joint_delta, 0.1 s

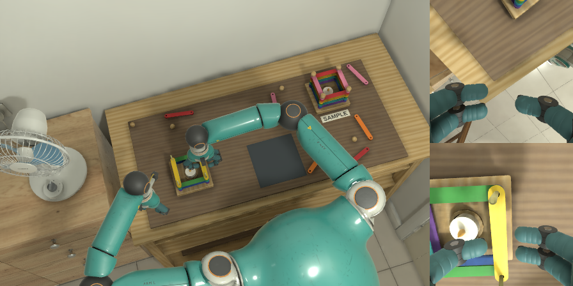R joints 123 22 -81 76 -82 86 1, 483 112 75, 0 0 -100, -18 -98 0, 28, tips 0 -23 130, 12 21 131, -12 22 131. L joints 102 104 -61 125 -71 92 -92, 394 331 154, 0 0 -100, -77 -64 0, 27, tips 0 23 130, 12 -21 131, -12 -22 131. Torso joints 385. Base. Camera -129 252 1585, 40 -13 -91, -44 -90 -7

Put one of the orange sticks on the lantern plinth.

R508509507507507509501500t500501500i500501500m500500499 L504472506517497502539499t500499500i500500500m500500500 B500500500
